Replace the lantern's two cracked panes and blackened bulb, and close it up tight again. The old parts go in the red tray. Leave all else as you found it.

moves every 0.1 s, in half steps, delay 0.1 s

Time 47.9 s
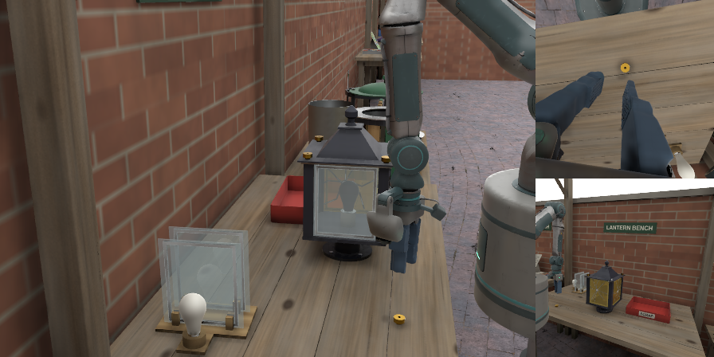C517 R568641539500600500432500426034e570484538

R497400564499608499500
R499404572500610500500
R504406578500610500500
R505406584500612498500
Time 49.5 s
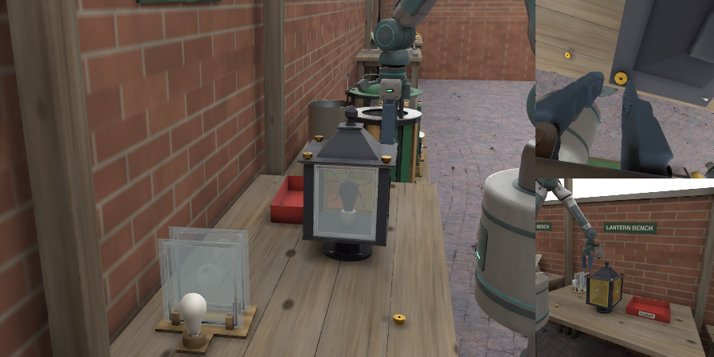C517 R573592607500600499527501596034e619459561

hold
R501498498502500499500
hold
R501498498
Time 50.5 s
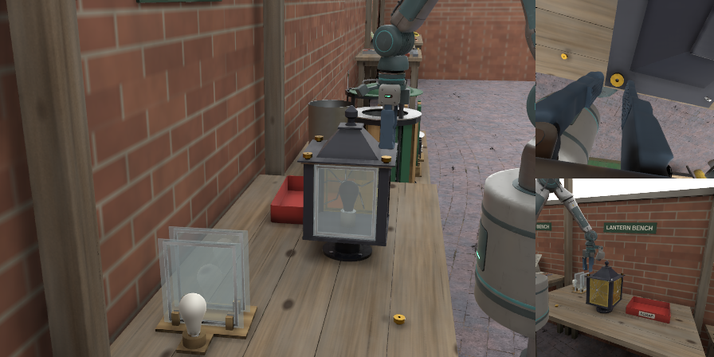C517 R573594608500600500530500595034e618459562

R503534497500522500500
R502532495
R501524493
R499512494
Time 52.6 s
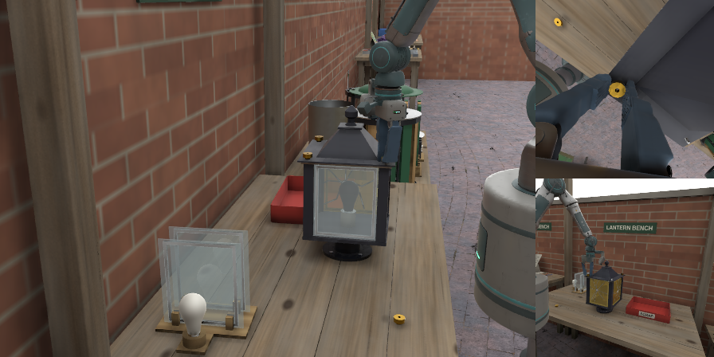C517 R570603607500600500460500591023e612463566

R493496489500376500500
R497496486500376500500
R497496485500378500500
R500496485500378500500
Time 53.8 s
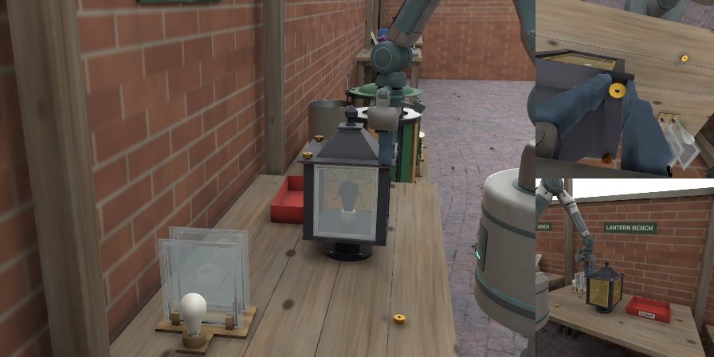C517 R571603601500600499487499401022e613461563

R514496500502376500500
R514496503502378500500
R511496505503378499500
R510496507503376500500
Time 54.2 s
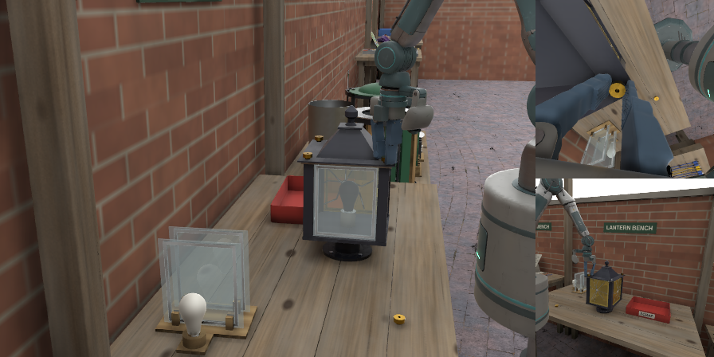C517 R573603602500600499567499425022e614461564

R508496509503376500500
R505496509503376501500
R503496510503380501500
R501496508502396500500
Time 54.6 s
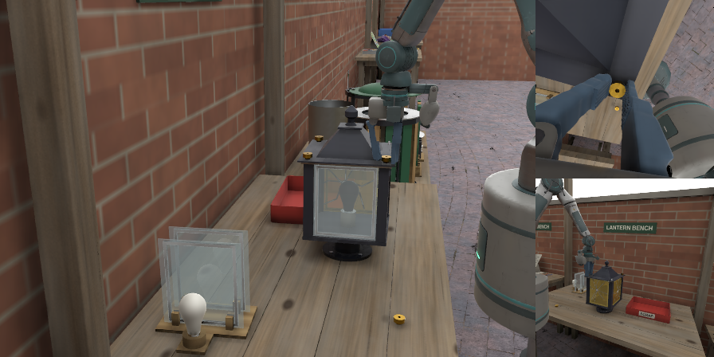C517 R574603604500600499600500503022e614461565

R501496506502418500510
R501496502502452501500
hold
hold
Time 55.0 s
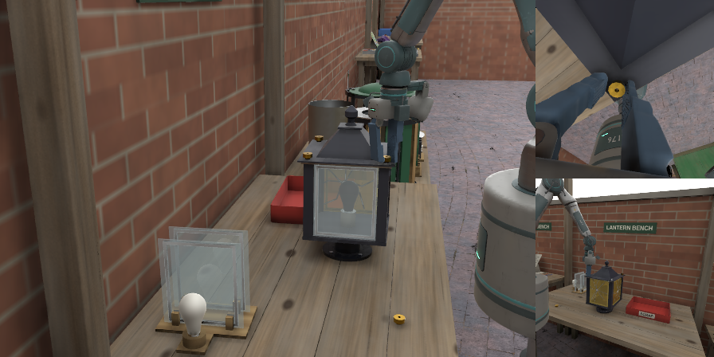C517 R574602606500600499588500548033e614461565

R499498497502506501500
R505498496502530501500
R508498493500560500500
R508496488500592500500
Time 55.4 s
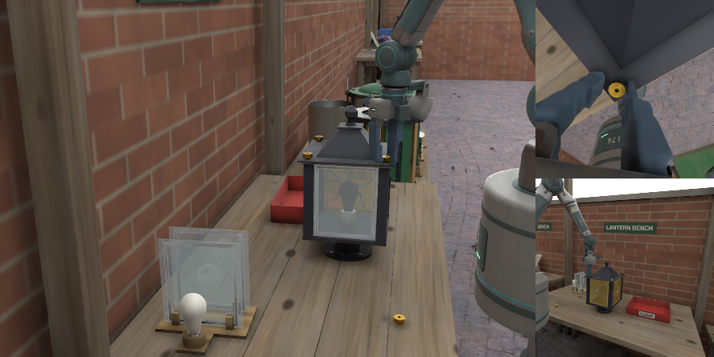C517 R575602605500600500593500538033e615461565

R505498485500612500500
R500498482500622500500
R497498482498624502500
R491496484499624502500
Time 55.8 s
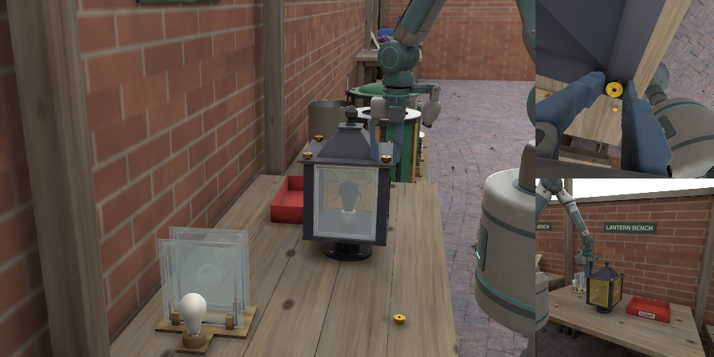C517 R575602603500600500592500462033e615461563

R490498485498624501500
R488498489499624499500
R486498492500626500500
R486498496499626502500
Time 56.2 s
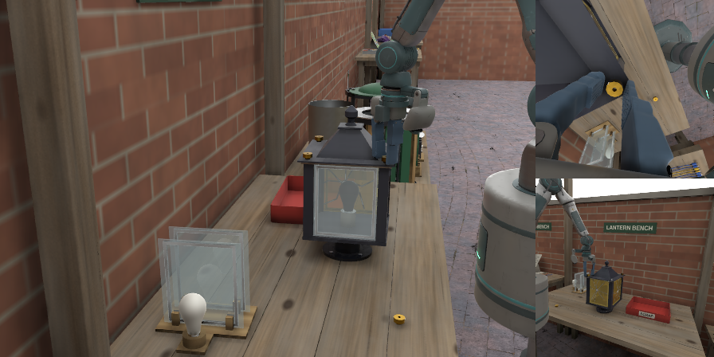C517 R573602601501600500531500405033e614461563

R486498497500624502500
R488498502498624502500
R487498505498624500500
R489498510498624501500
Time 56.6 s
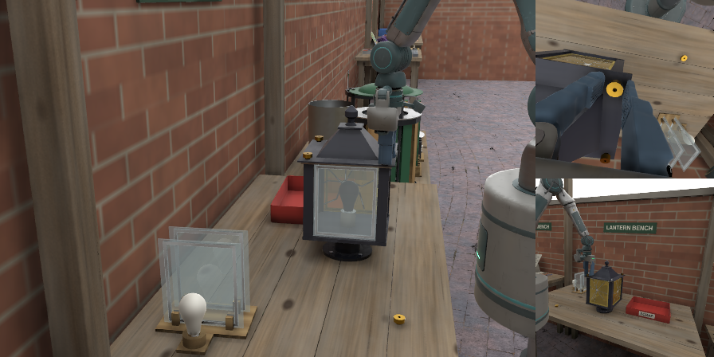C517 R570602601500600500446500416033e612462563

R492496512500624500500
R496498512500626500500
R498498513502624501500
R503498513500624502500
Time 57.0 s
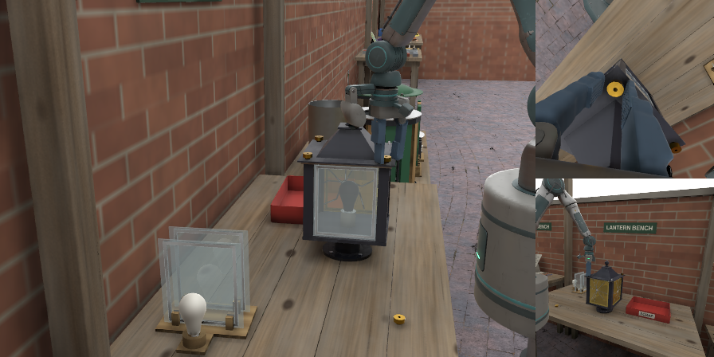C517 R568602604500600500401500487033e611463565

R506496512500624502500
R511496512500626500500
R511498510500624500500
R513498508500624500500
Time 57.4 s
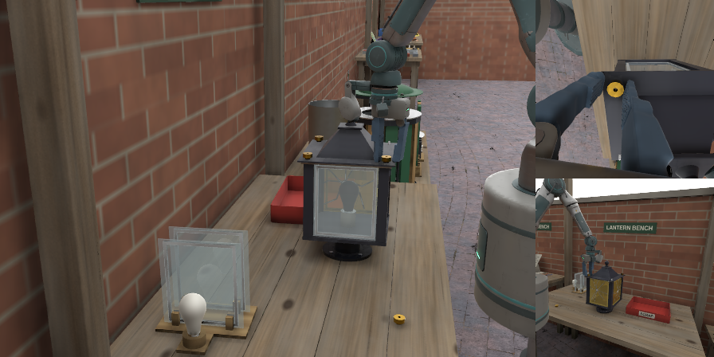C517 R569602607500600500426500568033e612463566

R516498503500624500500
R518496501500624500500
R518498497500622500500
R512498495500606500500
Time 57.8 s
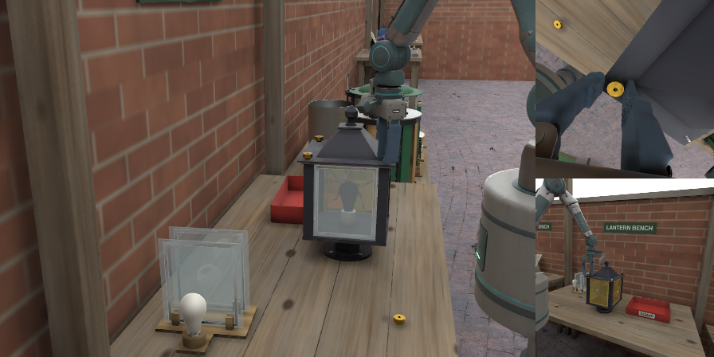C517 R572602608500600500504500600033e613462566

R509498491500582500487
R504496492500546500500
R501498493500518500500
hold
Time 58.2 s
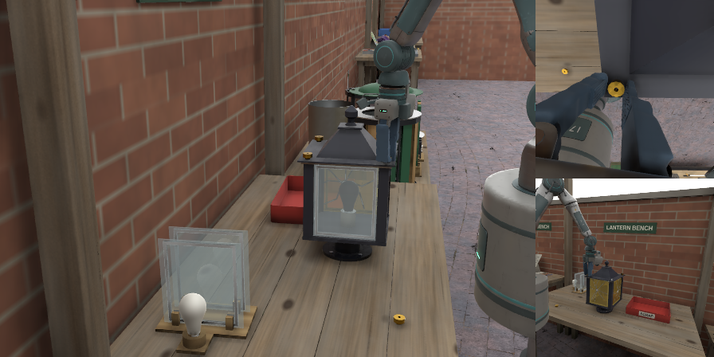C517 R573602607500600500550500587024e614462566

hold
R501498497500500500495
hold
hold
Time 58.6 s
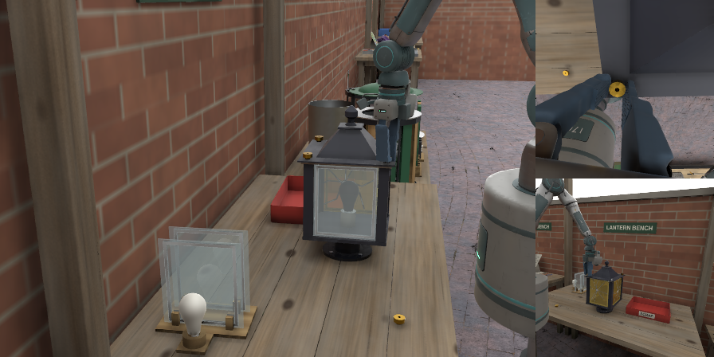C517 R573602607500600500551500586023e614462566

R497498499500470500500
R494498501500438500500
R491500500500406500500
R489498500501388502500
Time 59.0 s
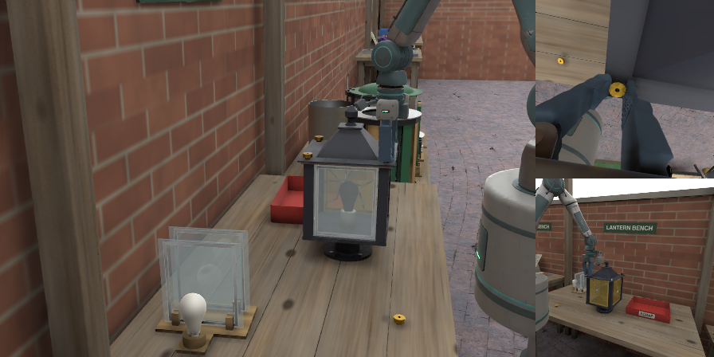C517 R572602607501600500516500599023e613462566

R489498496500378502500
R488498494500376500500
R490498491500376500500
R492498489500376500500
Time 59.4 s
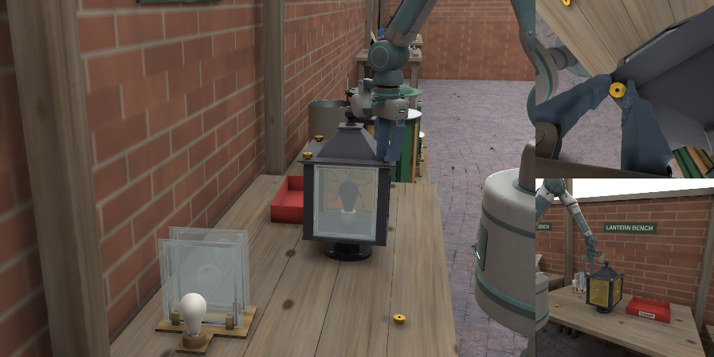C517 R570602606501600500436500577023e612463566

R493498486500376500500
R496498485500376500500
R499498485500376500500
R500498484500376500500
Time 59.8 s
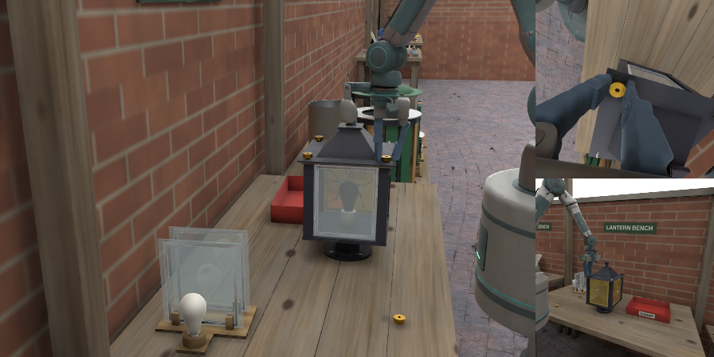C517 R569602604500600500400500500022e611462565

R504498484500376500500
R507498485500374500500
R510498487500374500500
R511498488500376500500
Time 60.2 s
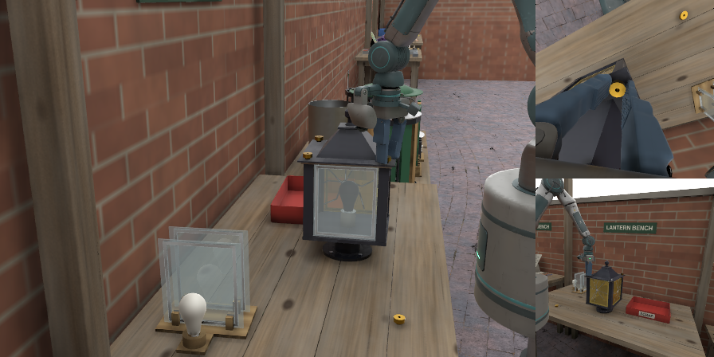C517 R570602602499600500436500423022e612461563

R514498491500376497500
R515498494501376497500
R514498498501376498500
R514498499502376500500
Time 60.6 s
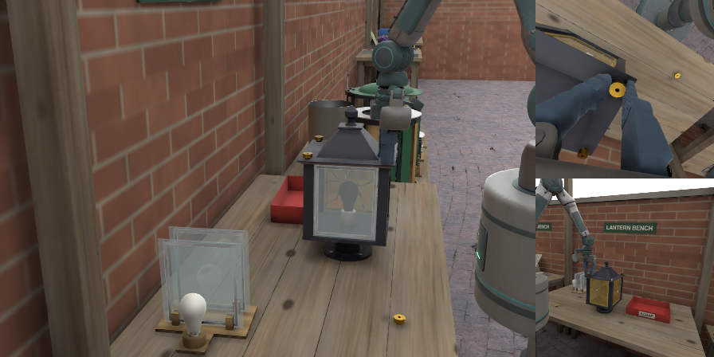C517 R572602601500600499517499401022e614461563

R514498502502374498500
R513498505503374499500
R510498507503376499500
R508498509503376500500
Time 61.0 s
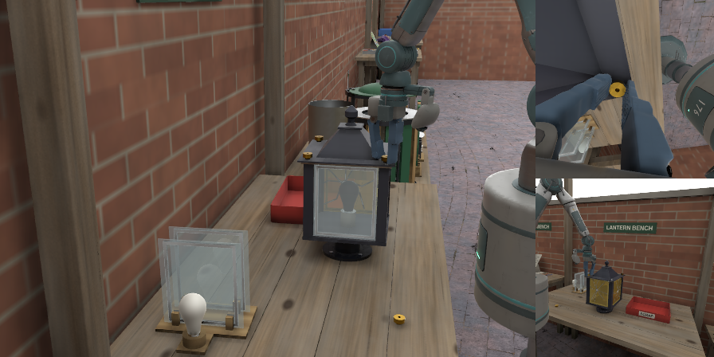C517 R574602603500600499586500450023e615461564

R506498510503376501500
R504498511504378501500
R501498510504394500500
R499498506502418500510
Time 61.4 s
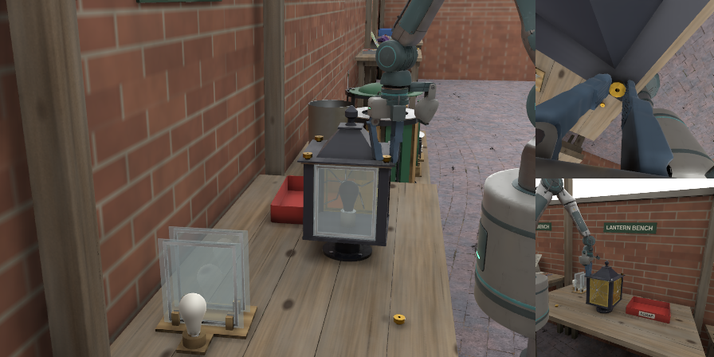C517 R574602605500600500595500530023e614461565

R499498504502452501500
hold
R501498498
R502498497500506500500
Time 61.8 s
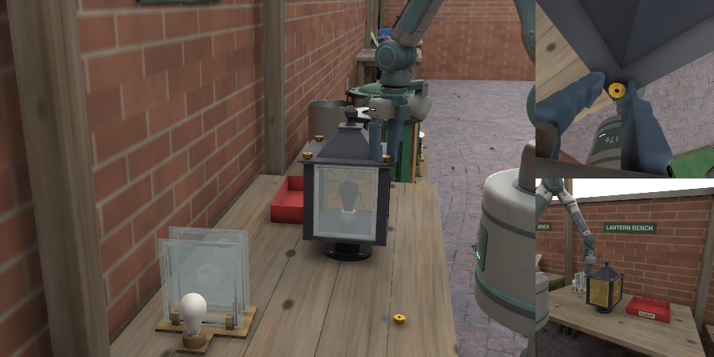C517 R574602606500600500587500549033e614461565

R505498496500530500500
R508498493500560500500
R508496488500590500500
R505496485500612500500
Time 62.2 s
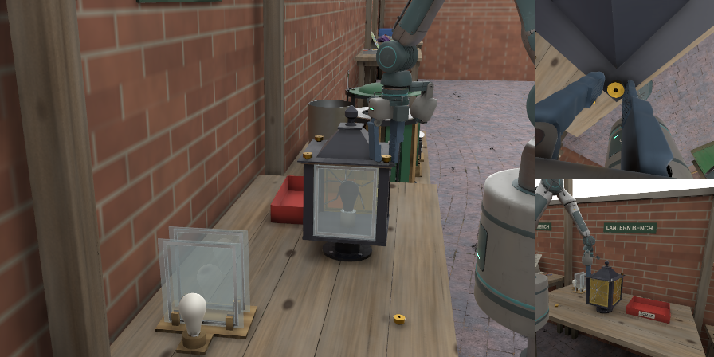C517 R575602605500600500599500514033e615461564

R500498482500622502500
R497498482498624502500
R493498483498624501500
R491498487498626501500
